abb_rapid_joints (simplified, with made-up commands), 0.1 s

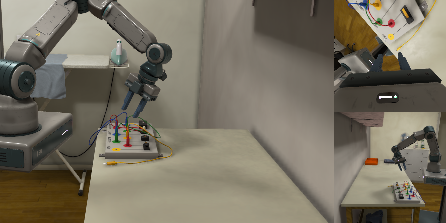R joints -72 46 -65 112 -137 -80 95, 390 190 183, -42 -1 -91, 85 -36 -39, 42. Torso joints 516. Camera 747 -1270 605, -15 95 -27, 99 17 4
MoveAbsJ [-71.6,46.4,-64.9,112.2,-136.6,-80.5,95.2], v10, fine, tool0;
g_MoveTo 42.2;
Set_torso [516.3];

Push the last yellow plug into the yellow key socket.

MoveAbsJ [-72.1,50.7,-66.0,112.4,-137.5,-81.4,101.8], v200, fine, tool0;
